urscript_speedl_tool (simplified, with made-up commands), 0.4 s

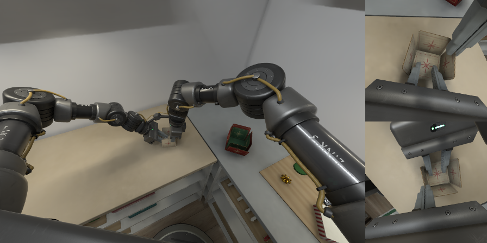R -48 558 408, -17 98 -2, -8 0 100, 0. L -92 607 443, 67 74 6, 9 0 -100, 28. Base. Camera 1427, 0 73 69, 100 0 0

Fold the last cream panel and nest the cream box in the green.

right: speedl(in_tool([0.000, 0.000, 0.000, 0.00, 0.00, 0.00]), a=5)
right: rq_move(255)
left: speedl(in_tool([-0.002, -0.001, -0.059, 0.00, 0.00, 0.00]), a=5)
left: rq_move(190)
set_base([0.000, 0.000, 0.000])
